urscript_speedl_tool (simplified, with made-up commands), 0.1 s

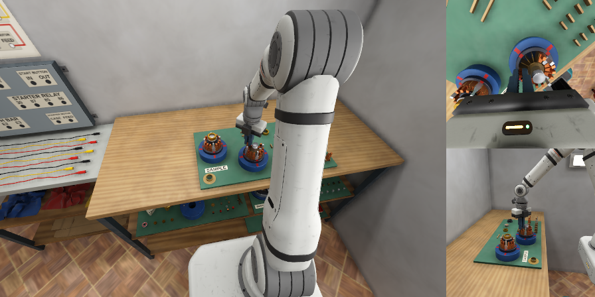R 108 568 547, 0 100 0, 83 -1 -56, 6. Base. Camera 680, 0 74 67, 100 0 0

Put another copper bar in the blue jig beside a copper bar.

speedl(in_tool([-0.001, 0.001, 0.016, 0.00, 0.00, 0.00]), a=5)
rq_move(255)
set_base([0.000, 0.000, 0.00])
